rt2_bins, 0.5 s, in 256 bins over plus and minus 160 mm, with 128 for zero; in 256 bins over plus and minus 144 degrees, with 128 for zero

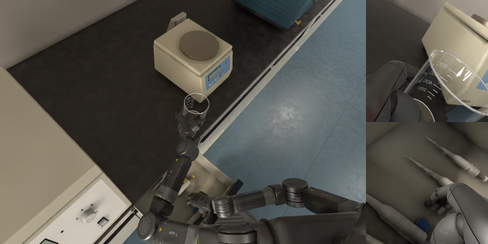R 170 251 30, -21 -2 -98, 66 73 -16, 64, tips 15 8 125, 21 86 126, 4 86 125, -12 87 122, -26 81 111. L 567 262 259, 70 -61 -36, -66 -75 0, 96, tips 16 12 123, 21 -105 124, 4 -101 125, -12 -98 122, -28 -97 106. Camera 43 405 1114, 48 -9 -87, -6 -100 8

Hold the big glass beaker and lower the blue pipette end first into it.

0 127 127 119 128 128 128 86 128 128 128 128 128 128 128 128 128 128 128 128 128 128 128 128 128 128 128 128 128 31 128 128 128 128 128 128 128 128 128 128 128 128 128 128 128
